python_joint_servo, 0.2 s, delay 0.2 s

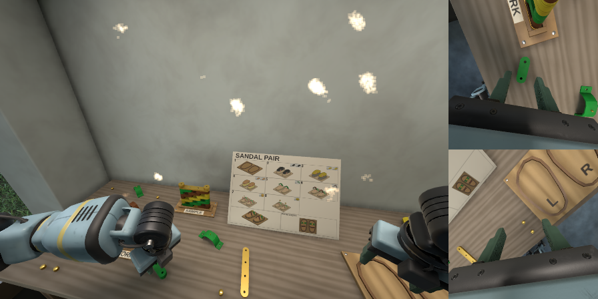R joints 135 64 -105 131 -96 88 97, 425 -299 180, 23 -13 -96, -52 -86 -1, 66. L joints 97 50 -84 126 -114 102 134, 415 247 64, 12 23 -97, 87 -50 -2, 42. Torso joints 426. Base. Camera 194 15 548, 89 15 -43, 16 -99 0
right.servo_j([2.361, 1.115, -1.841, 2.280, -1.680, 1.540, 1.697])
right.gripper.move(0.066)
left.servo_j([1.687, 0.874, -1.469, 2.197, -1.989, 1.774, 2.343])
left.gripper.move(0.042)
torso.move(0.426)
base.move(0.000, 0.000, 0.000)

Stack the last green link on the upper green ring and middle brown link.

left.servo_j([1.618, 0.884, -1.507, 2.151, -2.083, 1.700, 2.304])
